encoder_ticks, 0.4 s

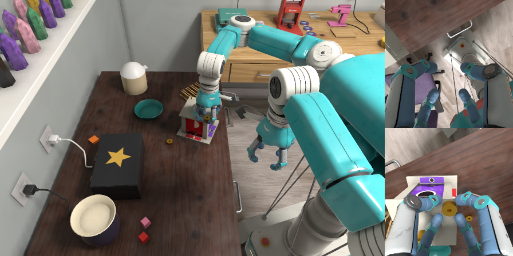R joints 56 76 -45 118 -90 95 -133, 405 -336 129, 0 0 -100, 99 11 0, 30, tips 0 -22 123, 22 0 123, 0 22 123, -22 0 123. L joints 107 22 -64 92 -75 99 5, 358 -41 262, 0 1 -100, 0 -100 -1, 49, tips 0 32 123, 31 0 123, 0 -31 123, -31 0 123. Torso joints 354. Camera 650 272 775, -20 -65 -73, -96 29 1
2689,2914,1538,3393,1021,3132,538,30,0,-22,123,22,0,123,0,22,123,-22,0,123,3270,2295,1319,3099,1191,3173,2109,49,0,32,123,31,0,123,0,-31,123,-31,0,123,354

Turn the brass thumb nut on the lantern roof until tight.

2688,2914,1538,3393,1021,3132,420,31,0,-22,123,22,0,123,0,22,123,-22,0,123,3270,2295,1319,3099,1191,3173,2109,50,0,31,123,32,0,123,0,-32,123,-32,0,123,354
